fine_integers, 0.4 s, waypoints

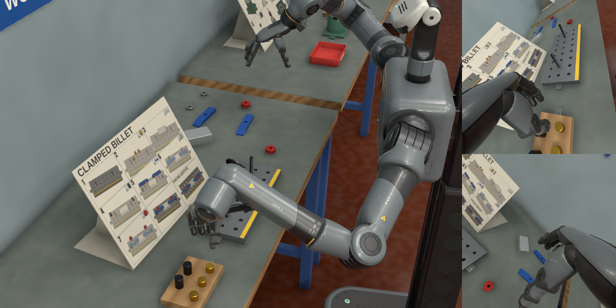R 471 -183 1165, 0 0 -100, 100 0 0, 96, tips 17 -13 122, 29 106 124, 6 107 125, -18 107 121. L 532 422 984, 1 0 -100, -47 88 -1, 37, tips 17 -20 123, 26 -73 125, 6 -74 125, -15 -74 121. Camera 266 1570 2025, 15 -81 -56, -98 -18 -1
47091,-18274,116528,-22207,-22217,-6,9600,1682,-1267,12194,2906,10594,12350,560,10698,12462,-1797,10677,12109,53212,42168,98358,-7681,30414,-70,3683,1666,-2012,12346,2591,-7315,12483,560,-7376,12460,-1499,-7392,12112

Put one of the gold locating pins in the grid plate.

47085,-18276,116536,-22205,-22216,1,9600,1682,-1266,12195,2905,10593,12350,560,10697,12462,-1797,10676,12109,53129,43897,92558,-5215,30925,-41,3714,1628,-2035,12359,2591,-7216,12484,560,-7277,12461,-1540,-7338,12112
